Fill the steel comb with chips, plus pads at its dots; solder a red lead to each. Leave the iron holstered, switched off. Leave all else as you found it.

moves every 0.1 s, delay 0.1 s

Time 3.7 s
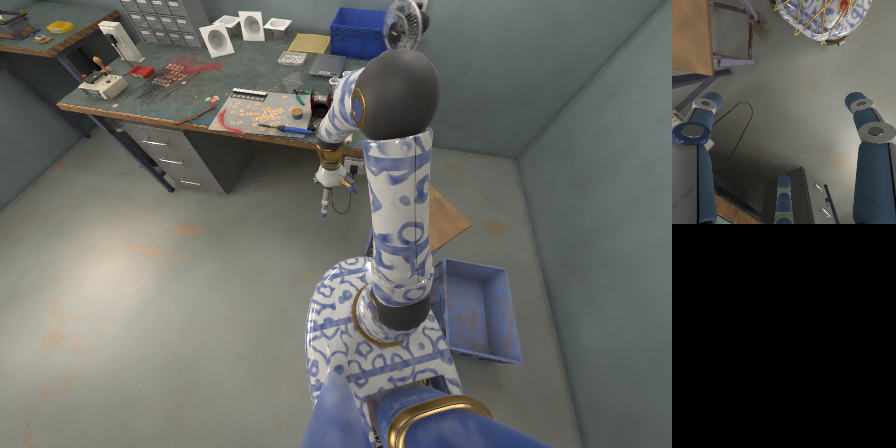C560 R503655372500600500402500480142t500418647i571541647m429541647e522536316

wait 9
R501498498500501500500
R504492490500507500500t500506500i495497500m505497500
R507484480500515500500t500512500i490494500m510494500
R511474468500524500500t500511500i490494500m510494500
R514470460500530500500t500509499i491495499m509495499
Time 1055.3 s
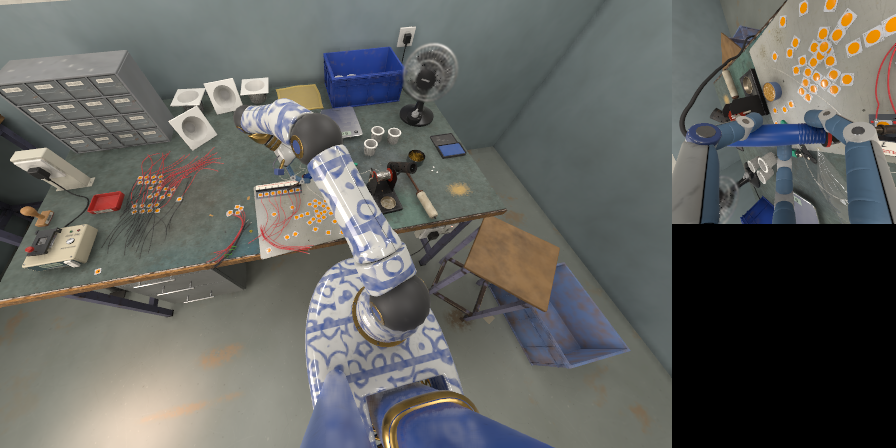C561 R481647382568572489447560560043t500464646i533515647m487508647e489574333

R476503495
R481504497
R489503498
R496501499
hold
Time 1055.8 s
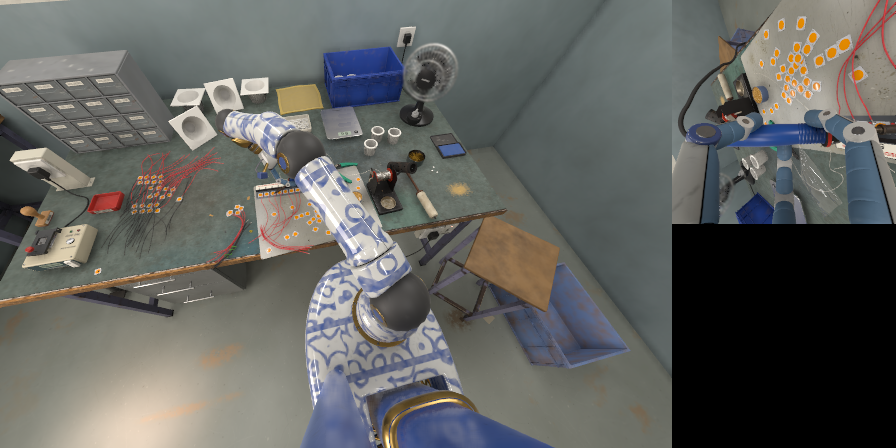C561 R469649380568572489446560560043t500464646i533515647m487508647e482582332

hold
hold
hold
hold
R500500500
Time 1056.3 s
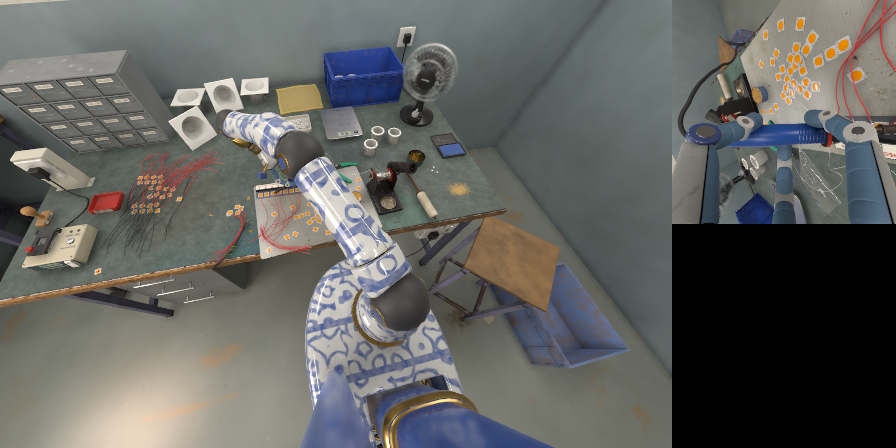C561 R468649379568572489446560560043t500464646i533515647m487508647e482582332

R500501500
R500502500
R500503500
hold
hold
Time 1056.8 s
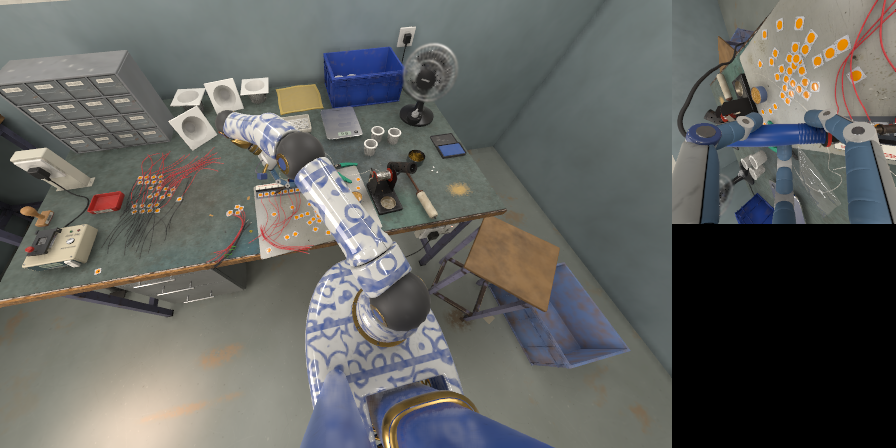C561 R468650380568572489446560560043t500464646i533515647m487508647e482583332

hold
hold
hold
hold
hold
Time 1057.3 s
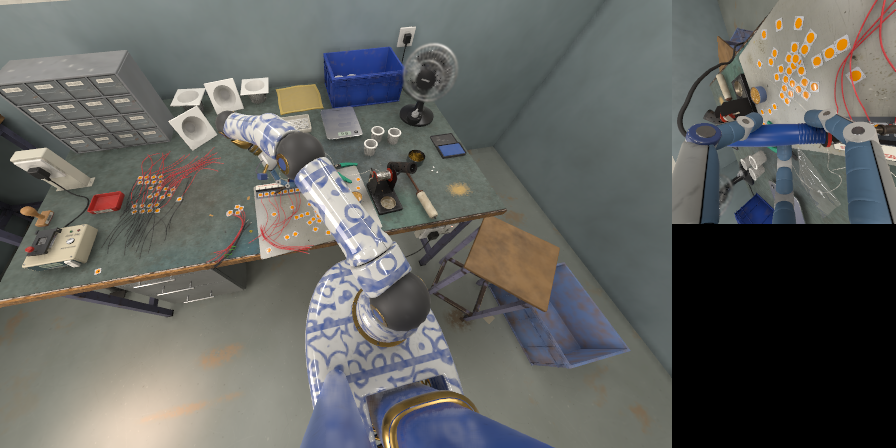C561 R468650380568572489446560560043t500464646i533515647m487508647e482583332

hold
R500500499
hold
hold
hold
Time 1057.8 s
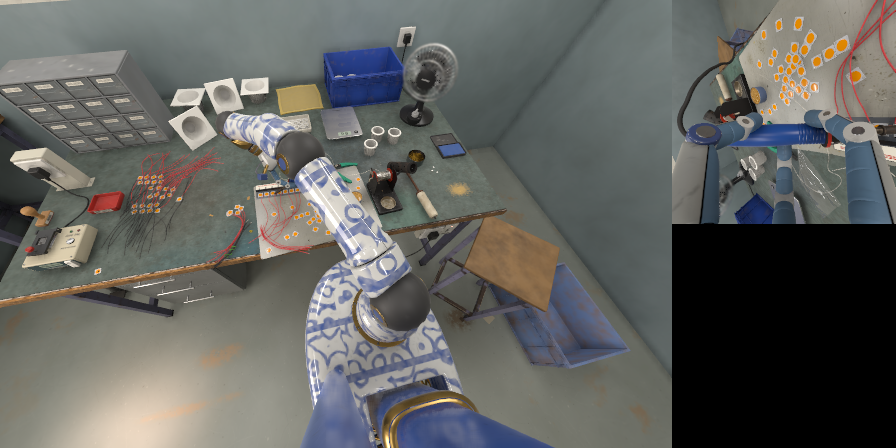C561 R468650379568572489446560560043t500464646i533515647m487508647e482583332

hold
hold
hold
hold
hold
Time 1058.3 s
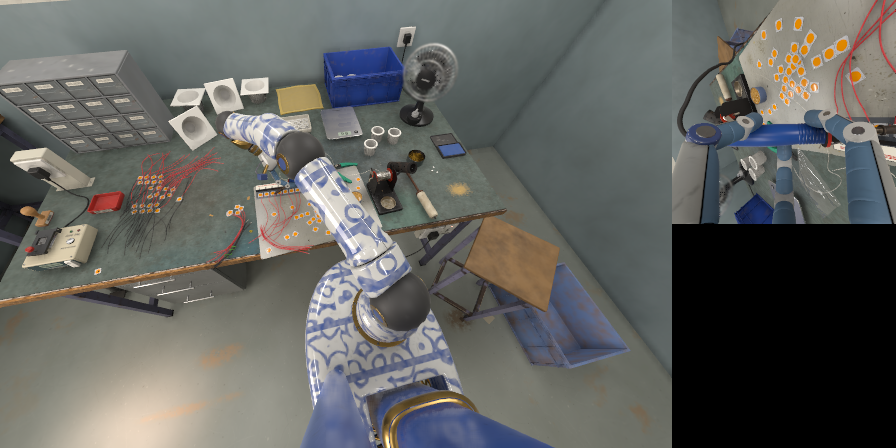C561 R468650379568572489446560560043t500464646i533515647m487508647e482583332

hold
hold
hold
hold
hold
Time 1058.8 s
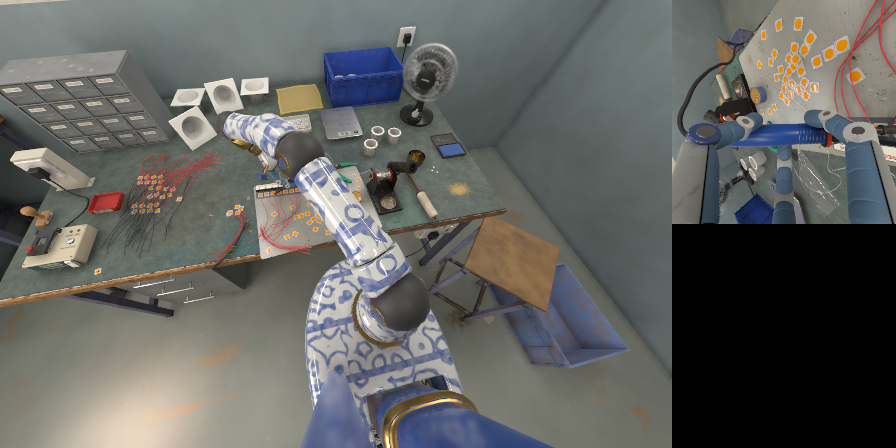C561 R468650379568572489446560560043t500464646i533515647m487508647e482583332

hold
hold
hold
hold
hold
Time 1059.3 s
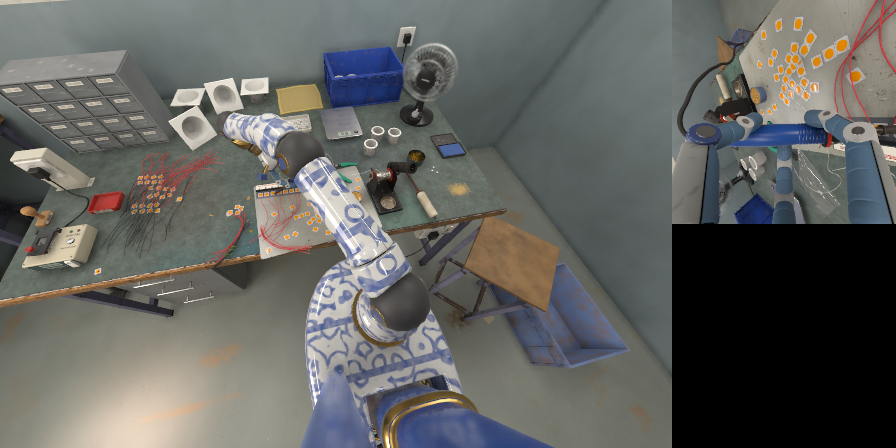C561 R468650379568572489446560560043t500464646i533515647m487508647e482583332

hold
hold
hold
hold
hold
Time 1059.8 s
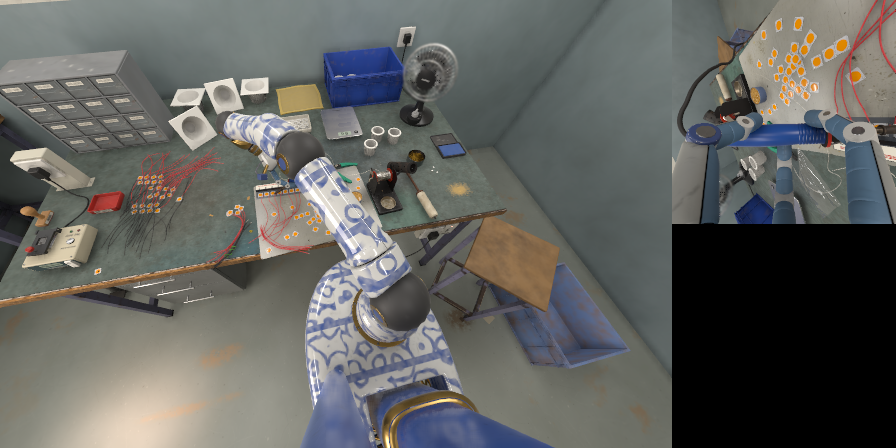C561 R468650379568572489446560560043t500464646i533515647m487508647e482583332

hold
hold
hold
hold
hold
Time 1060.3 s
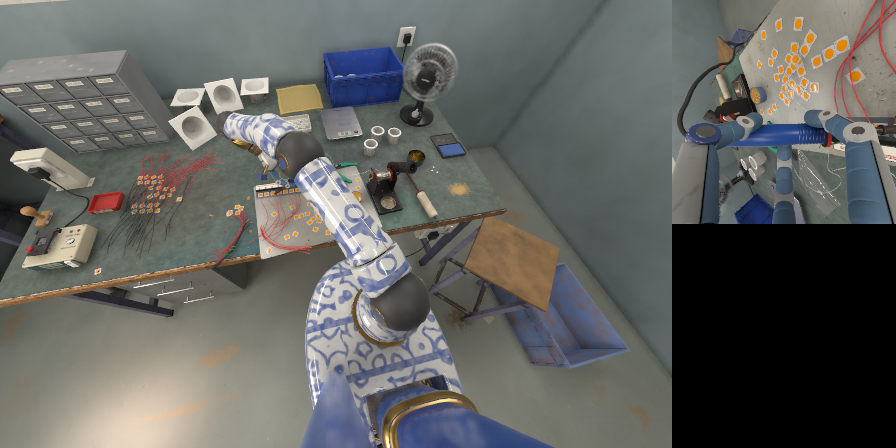C561 R468650379568572489446560560043t500464646i533515647m487508647e482583332

hold
hold
hold
hold
hold
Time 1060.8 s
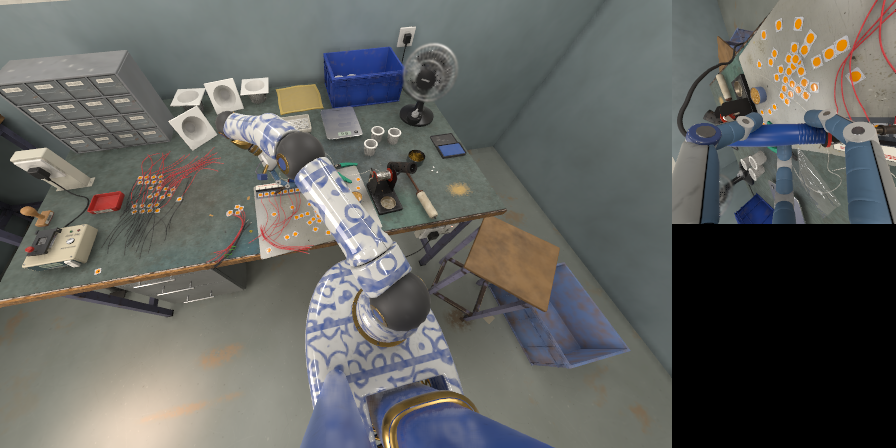C561 R468650379568572489446560560043t500464646i533515647m487508647e482583332

hold
hold
hold
hold
hold
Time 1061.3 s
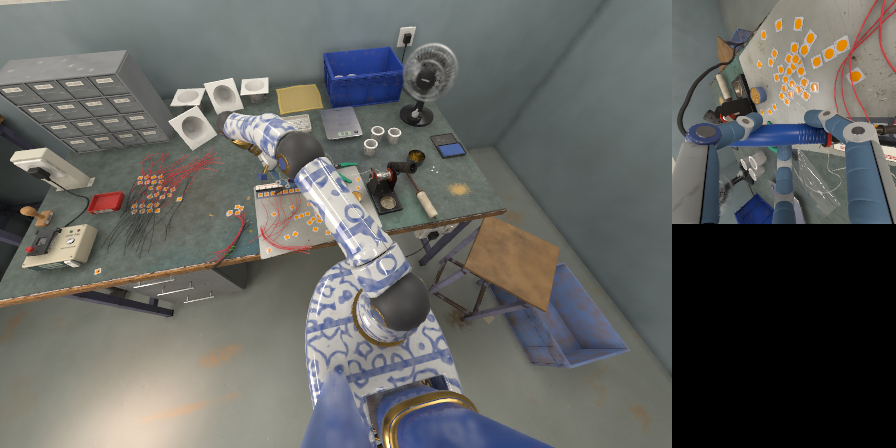C561 R468650379568572489446560560043t500464646i533515647m487508647e482583332

hold
hold
hold
hold
hold
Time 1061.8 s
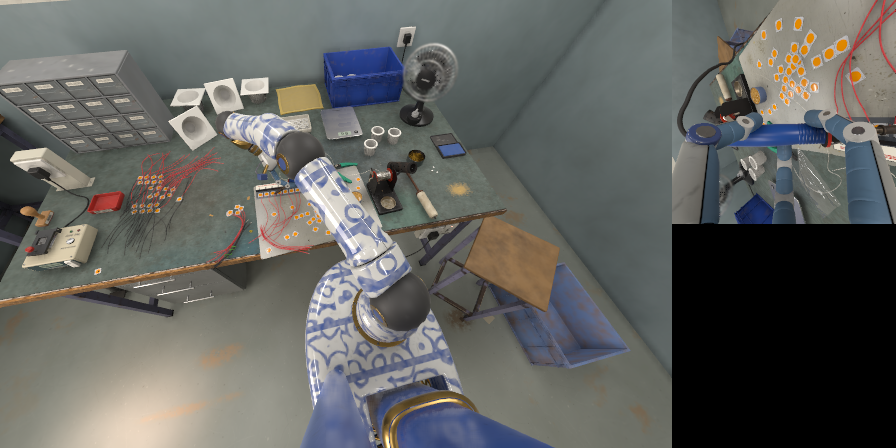C561 R468650379568572489446560560043t500464646i533515647m487508647e482583332

hold
hold
R501498500
R501497500
R504496501
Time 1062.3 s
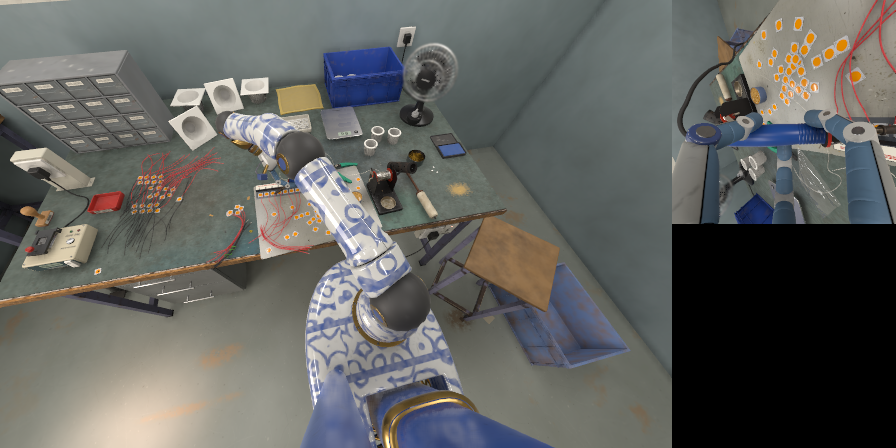C561 R468650379568572489446560560043t500464646i533515647m487508647e482583332

R506495501
R505496501
hold
hold
hold
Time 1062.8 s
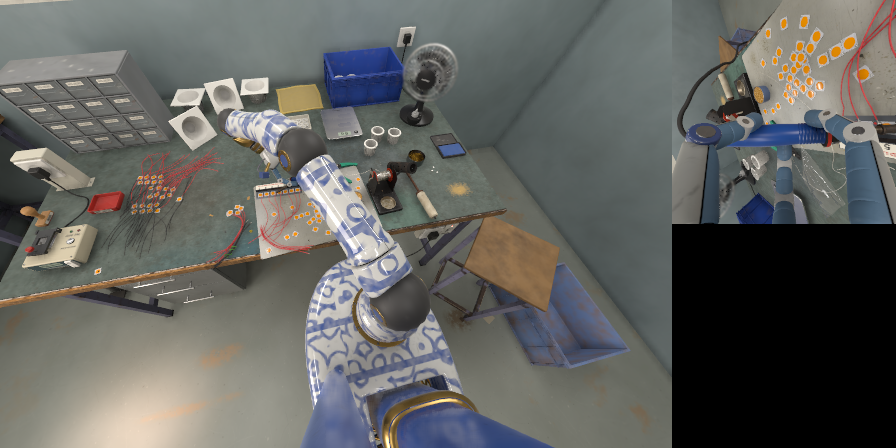C561 R470648380568572489446560560043t500464646i533515647m487508647e483581332

hold
hold
hold
hold
hold
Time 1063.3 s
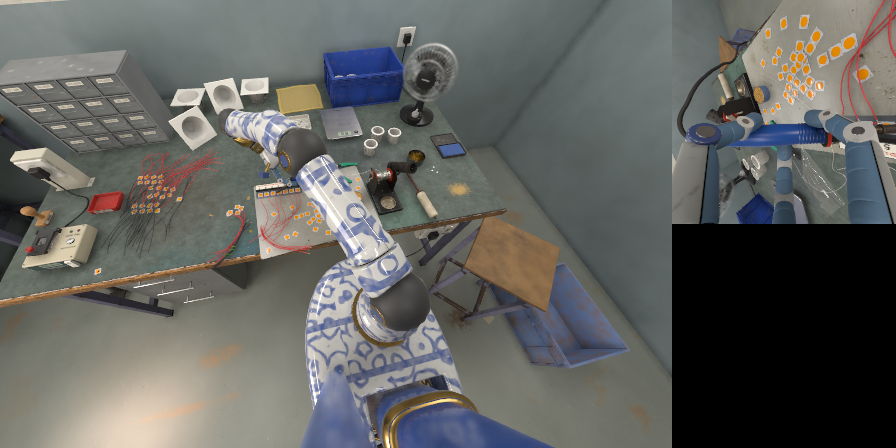C561 R470648380568572489446560560043t500464646i533515647m487508647e483581332

hold
hold
R510494494500505502500
R522487487500510504500
R536482482500514503500
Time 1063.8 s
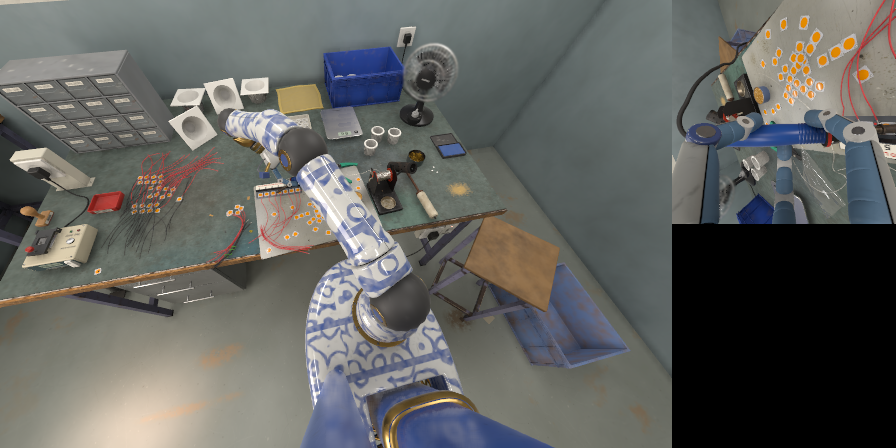C561 R471648379567573488447559561043t500464646i533515647m487508647e485579332

R545481480500516500500e537463497
R551481482499516498500
R554482483499515497500
R554486483498515497500
R554490481498516497500
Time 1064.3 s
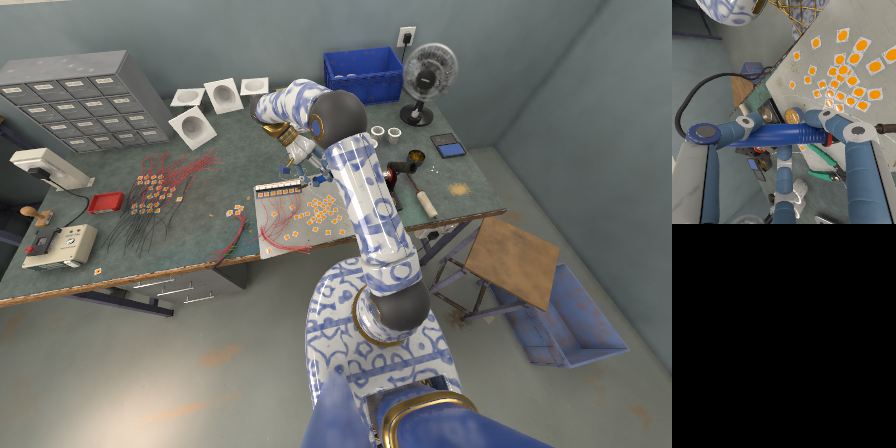C561 R491640370562574473462558572043t500464646i533515647m487508647e502560330

R554495478499520499500
R553499474500524500500
R552503471501528502500
R550506472501529502500
R542509480499525500500
